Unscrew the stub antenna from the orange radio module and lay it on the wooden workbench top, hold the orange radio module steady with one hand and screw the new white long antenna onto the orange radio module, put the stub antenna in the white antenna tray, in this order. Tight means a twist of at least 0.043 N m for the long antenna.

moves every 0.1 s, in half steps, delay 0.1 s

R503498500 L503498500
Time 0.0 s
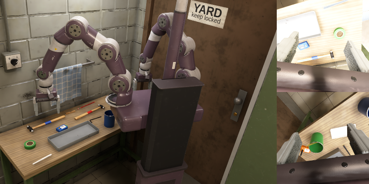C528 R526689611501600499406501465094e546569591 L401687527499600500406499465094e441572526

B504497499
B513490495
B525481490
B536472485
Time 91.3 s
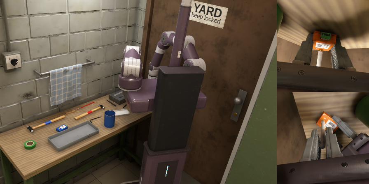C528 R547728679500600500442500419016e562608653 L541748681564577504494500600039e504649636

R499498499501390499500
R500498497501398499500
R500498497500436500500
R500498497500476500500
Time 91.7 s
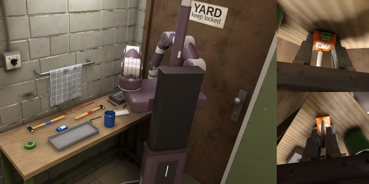C528 R547728680500600500518500402016e562608653 L541748681564577504494500600039e504649636

R501498499
hold
R501498499500502500490
R500498497500512500500
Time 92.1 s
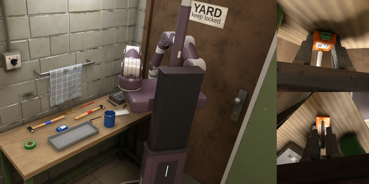C528 R547728680500600500529500404016e562608653 L541748681564577504494500600039e504649636

R500498497501528501500
R499498499501560501500
R499498499500592500500
R499498499499608501500
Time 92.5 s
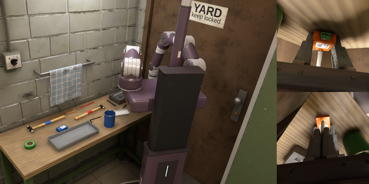C528 R547728679500600500506500400007e562608653 L541748681564577504494499600039e504649636

R501498499500612503500
R501498499501610501500
R500498497500612500500
R499498499499614501500
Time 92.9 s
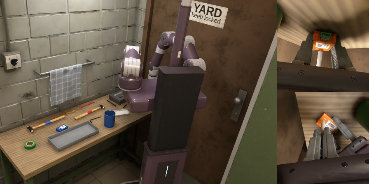C528 R547728680500600500433500426007e562608653 L541748681564577504494499600039e504649636

R500498500501612501500
R500498500501610501500
R500498497501610501500
R501498499501612501500
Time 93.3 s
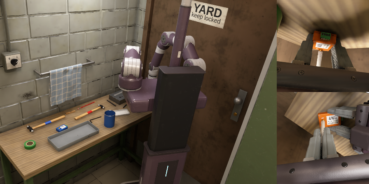C528 R547728680500600500400500499007e562608653 L541748681564577504494500600039e504649636

R501498499501612501500
R500498500501612501500
R501498499501612501500
R501498499501610501500
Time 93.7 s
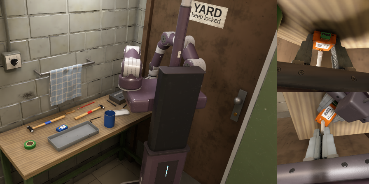C528 R547728680500600500431500573007e562608653 L541748681564577504494500600039e504649636

R501498499500612500500
R500498497500612500500
R500498497501610501500
R501498499501612501500
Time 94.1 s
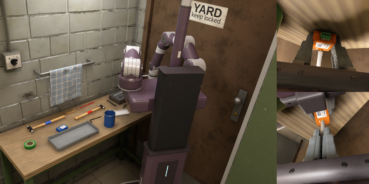C528 R547728680500600499506501600007e562608653 L541748681564577504494500600039e504649636

R501498499500604500500
R501498499500566500500
hold
R500498497501504499500
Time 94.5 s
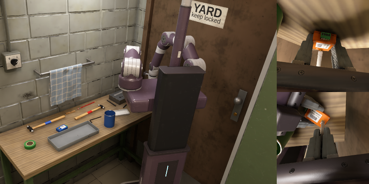C528 R547728680500600500568500573007e562608653 L541748681564577504494500600039e504649636

hold
hold
R501498499501488501509
R501498499500472500500
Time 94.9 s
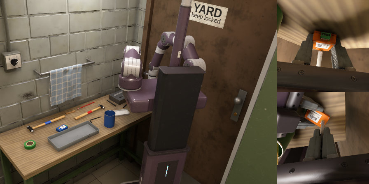C528 R547728679500600500569500572007e562608653 L541748681564577504494500600039e504649636

R501498499500438500500
R499498499501406499500
R499498499501392499500
R500498497500390500500
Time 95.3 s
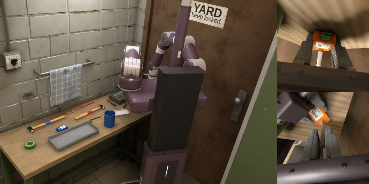C528 R547728680500600500533500594016e562608653 L541748681564577504494500600039e504649636

R501498499500388500500
R501498499501388499500
R501498499501388499500
R500498497500388500500
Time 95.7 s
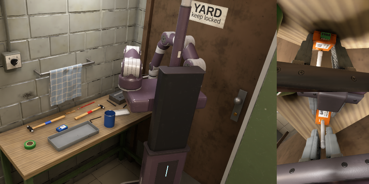C528 R547728680500600500454500589016e562608653 L541748681564577504494500600039e504649636

R499498499500388500500
R500498497501388499500
R501498499501390499500
R501498499501388499500
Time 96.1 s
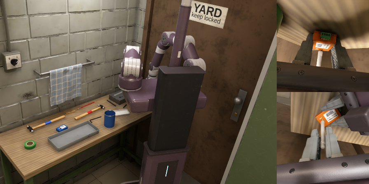C528 R547728680500600500404500526016e562608653 L541748681564577504494500600039e504649636

R501498499500388500500
R500498497500386497500
R499498499501388499500
R499498499501388499500
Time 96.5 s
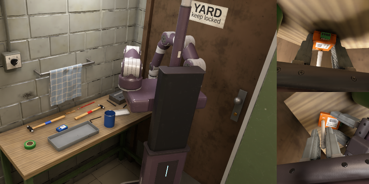C528 R547728680500600500415500447016e562608653 L541748681564577504494500600039e504649636

R501498499501390499500
R500498497501388499500
R500498497501388499500
R500498497501394499500
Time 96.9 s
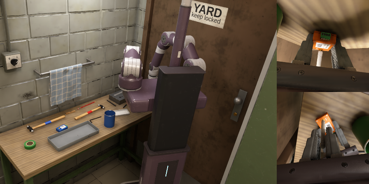C528 R547728680500600500481500402016e562608653 L541748681564577504494500600039e504649636

R501498499500434500500
R501498499500476500500
hold
hold
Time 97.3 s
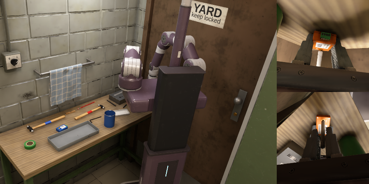C528 R547728680500600500531500405016e562608653 L541748681564577504494500600039e504649636

R500498497500512500490
R500498497500528500500
R500498497500562500500
R501498499500592500500
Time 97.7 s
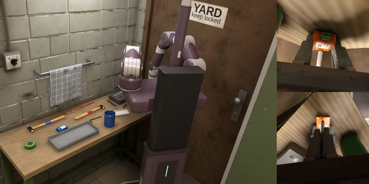C528 R547728679500600500522500402007e562608653 L541748681564577504494500600039e504649636

R501498499499608501500
R501498499499610501500
R500498497500612500500
R499498499500612500500
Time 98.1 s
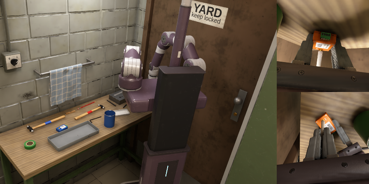C528 R547728680500600500451500413007e562608653 L541748681564577504494500600039e504649636

R499498499501612501500
R501498499501612501500
R501498499500610503500
R501498499500610503500
